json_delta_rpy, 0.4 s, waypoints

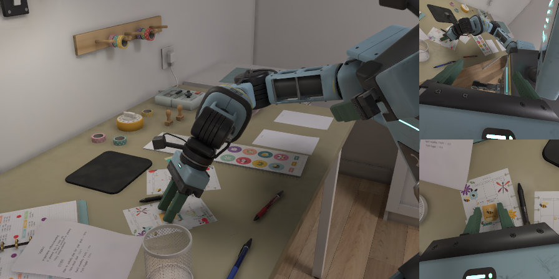R 590 -257 16, 51 3 -86, 5 -100 0, 36. L 387 92 380, -18 -87 -45, -91 -2 41, 110. Camera 718 470 527, -27 -87 -42, -95 30 0

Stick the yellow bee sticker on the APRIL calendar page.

{"right": {"position": {"x": 0.5, "y": 0.0, "z": 1.1}, "rotation": {"roll": 0.1, "pitch": 0.4, "yaw": 0.1}, "grip": 0.30}, "left": {"position": {"x": 1.0, "y": -0.3, "z": -0.4}, "rotation": {"roll": 0.0, "pitch": 0.1, "yaw": 0.0}}}
